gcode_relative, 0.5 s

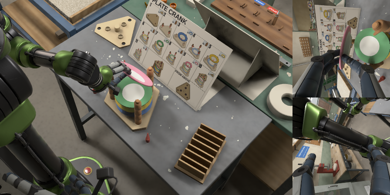R 122 -346 1420, -52 79 -32, 55 2 -84, 126, tips 0 -75 146, 12 74 147, -12 74 147. L 401 83 1104, 79 35 -50, -47 -17 -87, 0, tips 0 8 144, 12 -7 147, -12 -7 147. Base. Camera 228 -602 2019, 19 51 -84, 94 -35 0

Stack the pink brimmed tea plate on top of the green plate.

T2 G91 G1 X4.1 Y1.8 Z-5.5 A0.0 B0.0 C0.0 S0.5
